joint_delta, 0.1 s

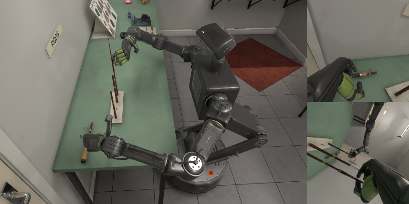R joints 78 49 -46 104 104 -49 -93, 545 -103 1062, 88 40 -26, -42 91 -2, 0, tips 15 35 106, 19 55 109, 6 45 63, -10 43 56, -22 42 51. L joints 88 56 -71 74 109 -56 28, 614 264 934, 0 -70 -72, -100 0 0, 19, tips 17 -23 107, 17 -70 107, 6 -43 74, -10 -40 66, -21 -39 60. Torso joints 231. Base. Camera 408 835 1741, -6 -68 -73, -100 8 1

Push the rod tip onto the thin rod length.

R494549498560500521534514t502492501i499511499m500498507r500498506l500499503 L498501500502500503500500t500500500i500500500m500500500r500500500l500500500 T502 B500500500
